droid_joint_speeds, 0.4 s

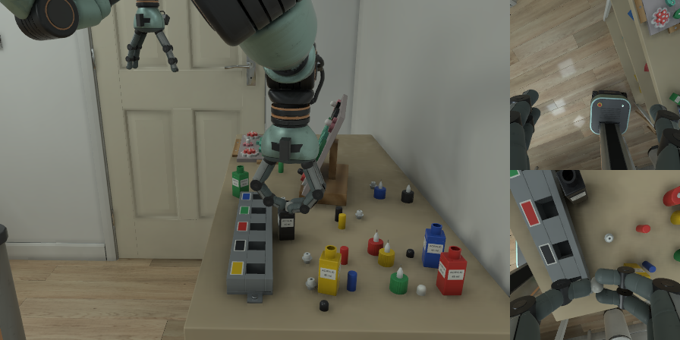R joints -38 44 118 35 -74 96, 235 -381 114, 1 0 -100, 24 -97 0, 3, tips 0 -12 129, 12 8 130, -12 8 130. L joints 35 -7 79 -6 -115 91, 572 184 291, 0 1 -100, 0 -100 -1, 126, tips 0 75 145, 12 -74 147, -12 -74 147. Torso joints 930. Base. Camera -376 -652 420, 83 45 -33, 48 -88 0

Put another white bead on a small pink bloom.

[-0.06, 0.05, 0.03, 0.01, 0.06, 0.05, 1.00, 0.000, 0.000, 0.000, 0.000, 0.000, 0.000, 0.000, 0.000, 0.000, -0.04, -0.01, 0.10, -0.02, -0.04, -0.01, 0.00, 0.000, 0.000, 0.000, 0.000, 0.000, 0.000, 0.000, 0.000, 0.000, 0.000, 0.185, 0.086, 0.428]
